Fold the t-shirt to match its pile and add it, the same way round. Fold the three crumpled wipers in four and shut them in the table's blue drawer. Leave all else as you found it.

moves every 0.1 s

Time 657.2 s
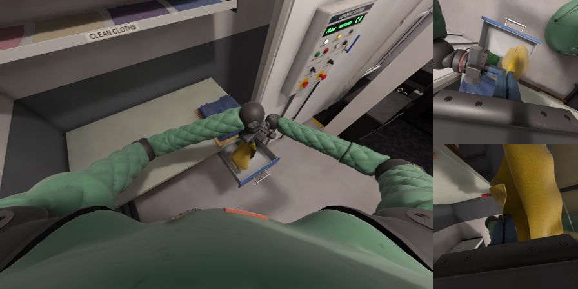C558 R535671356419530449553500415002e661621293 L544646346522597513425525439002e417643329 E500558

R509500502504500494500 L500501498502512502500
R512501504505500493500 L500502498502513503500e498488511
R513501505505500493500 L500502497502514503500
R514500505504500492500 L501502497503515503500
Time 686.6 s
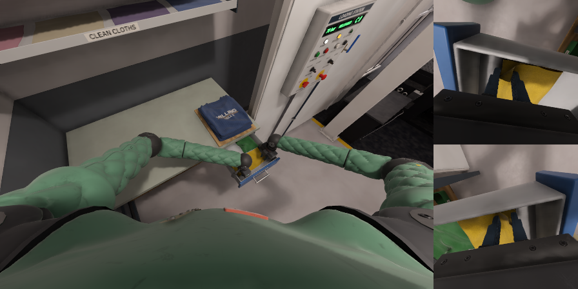C558 R586740369492600496553500415022e664618292 L544739340507600504447500585023e422640334 E500558

R503491494500500500504 L502492495
R501487496500502500500 L501488497
R499482499500503500505 L499484498501500499504
R498477499500504500500 L498478499501500498500
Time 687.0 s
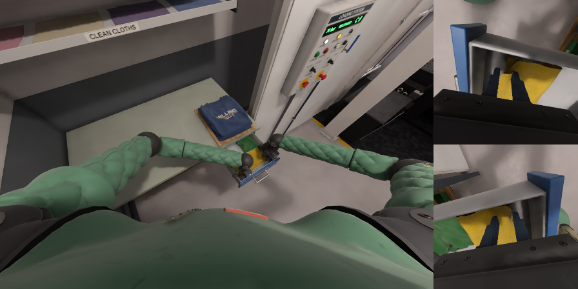C558 R587735367492600496551501414028e666616290 L545735339508600505447500585023e421639334 E500558

R498474500500505499500 L497474499501500498505e494490508
R499477500500505499500 L497471499
R498482500500506500503 L497471499501500498507
R498489499500508500500 L497473500501500498500
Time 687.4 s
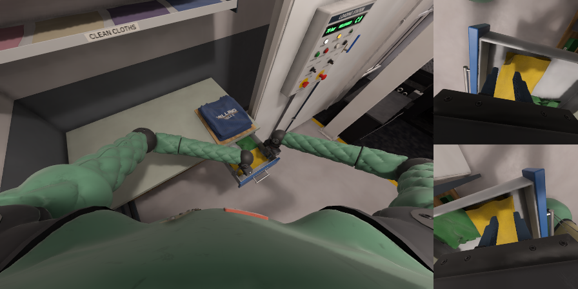C558 R587727368493600497546500411031e669612289 L544725339510599506447500585030e417634337 E500558

R499495500500510500500 L496478499501500498500
R499497501500512500500 L493481499502500497500
R498497501500514500500 L489484497503500495500
R497497501500514499500 L482485495504500494500e475494497
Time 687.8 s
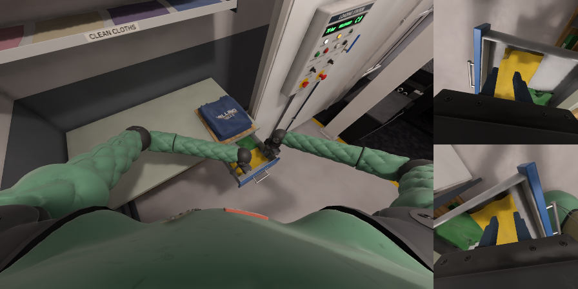C558 R586725368492600498529500404031e669613288 L541716338515598509447500585030e411632337 E500558

R497497501500515499503 L476485494504500494500e468493495
R497497502500516499500 L471486493504500493500e463493492
R498498502500516500500 L470487491504500492500
R498498502500516500500e496504503 L467488491505500492500
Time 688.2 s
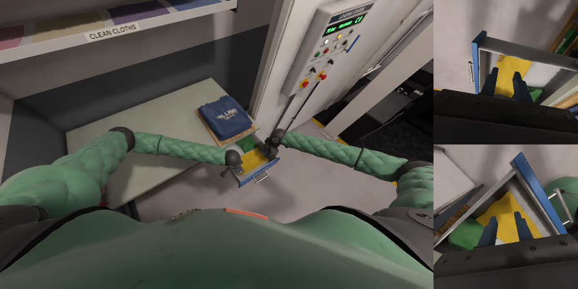C558 R586724369492600499507500400034e669614287 L531711336525596515447500585030e395630333 E500558

R498497502500517499500 L467489491505500493500
R497497503500517499500 L468490491505500493500
R497498503500518499500 L469491491505500492500
R498498503501518499500 L472492492504500493500e463492481
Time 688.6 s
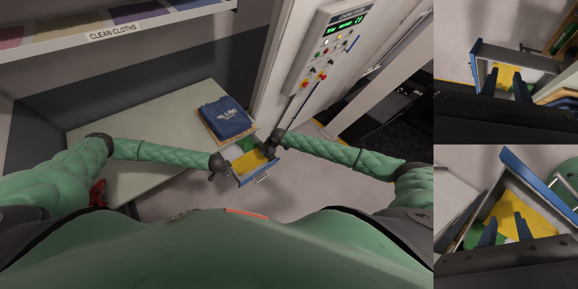C558 R586724371493600501481500402034e668616287 L518707332534591522447500585030e376628324 E500558

R498498502500518499500 L476493492503500494500e470492484
R498498502500518499500 L482495494503500495500e477494486
R497498503500517500503 L488497496503500495500e484497488
R498498503500517500500
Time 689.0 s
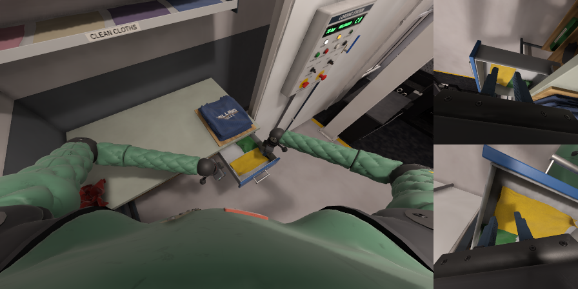C558 R585724372495600502457500410034e668618287 L511705330541587526447500585030e366626317 E500558

R498498503500517499500 L497499499501500499500
R498498502500516499500
R497499502500516499500
R498498502500516499500
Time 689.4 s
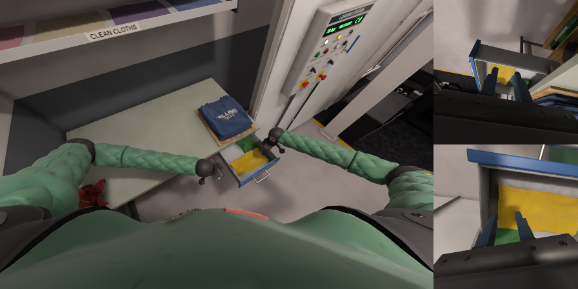C558 R584724374496600503437500423037e666621286 L510705330542587527447500585030e365626316 E500558

R497498502500515500500
R498498501500514500500
R499498501500513499503
R499498501500512499500
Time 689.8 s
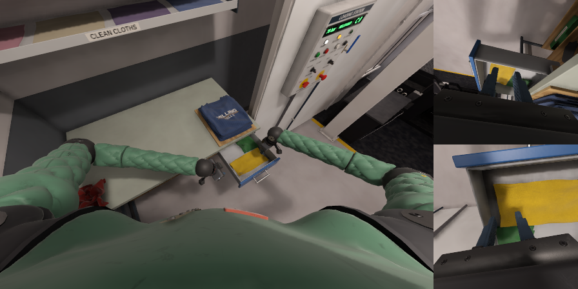C558 R584723375497600504422500437037e665623285 L510705330542587527447500585030e365626316 E500558

R498499500499511500500
R499499500499510500500
R499498500500509500500
hold
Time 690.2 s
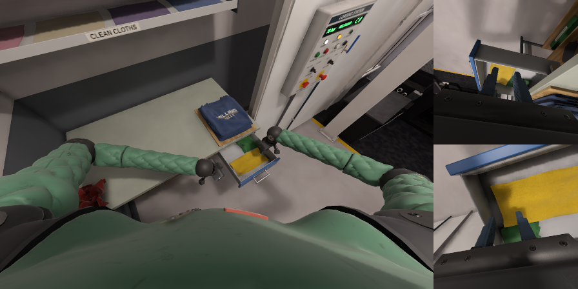C558 R584724375498600503413500450040e664624285 L510705330542587527447500585030e365626316 E500558

R499498499500502500500
hold
hold
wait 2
R499503499
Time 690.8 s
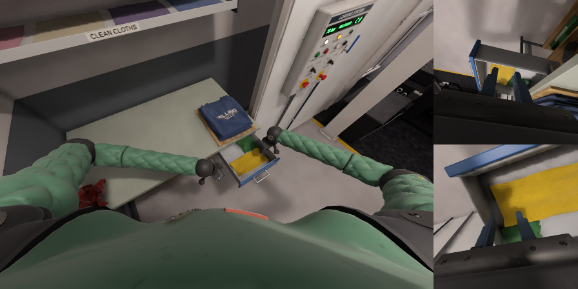C558 R584723375498600503413500451040e664625285 L510705330542587527447500585030e365626316 E500558

R499508499500500501500
R500515500499500502500e493506506
R501520501499500502500
R501524501499500502500
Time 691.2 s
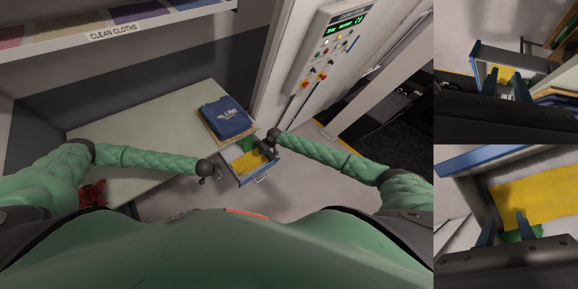C558 R584730376496600502413497451040e662626286 L510705330542587527447500585030e365626316 E500558

R501524500499500502500
R500521501499500502500
R500517500
R500512500500500501500
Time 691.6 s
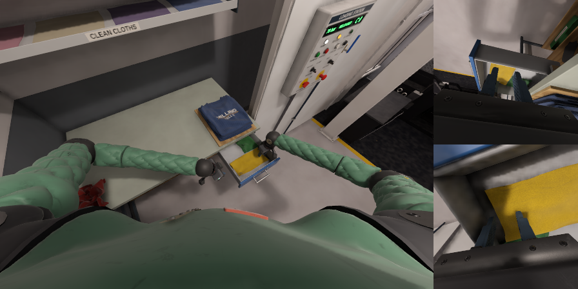C558 R584739376493600500413494452040e659630286 L510705330542587527447500585030e365626316 E500558

R499508499
R499505500
R499504499
R500503499
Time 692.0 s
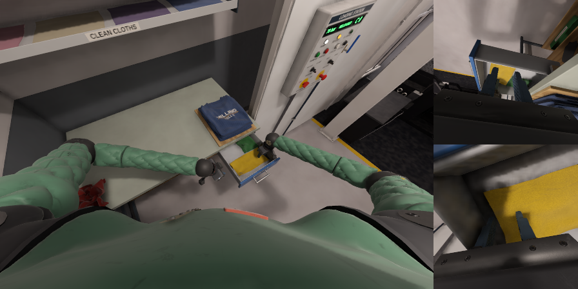C558 R584743376492600500413493452040e658632286 L510705330542587527447500585030e365626316 E500558

R500502499500500500496
R499502498 L500499499
R498502498
R496502497499500501496
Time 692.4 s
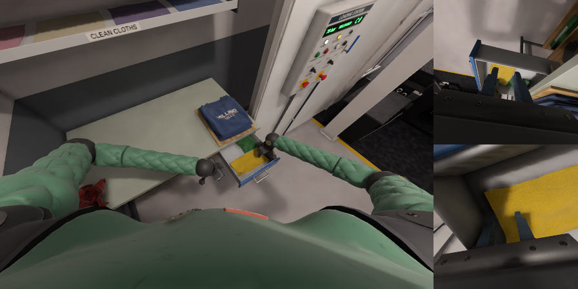C558 R585743377493600500413494452036e658632286 L510705331542587527447500585030e366626317 E500558

R495502497
R495502496500500501497
R494502496
R494501496499500501497
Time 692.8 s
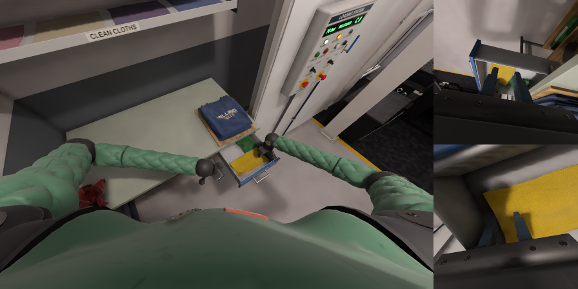C558 R584743376494600501413495452032e657632286 L510705330542587527447500585030e365626317 E500558

R493501495
R494501496500500502497
hold
R496501497500500501497
